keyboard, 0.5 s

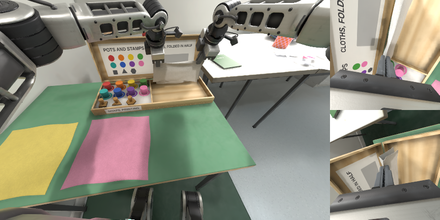R 164 228 542, -12 87 47, 13 49 -86, 2. L -34 229 513, -2 87 48, 12 48 -87, 2. Base. Head 4 47. Camera 386, 0 73 68, 100 0 0

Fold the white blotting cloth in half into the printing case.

R> a3 f1 w22 i2 L> a3 f1 w22 i3 x2
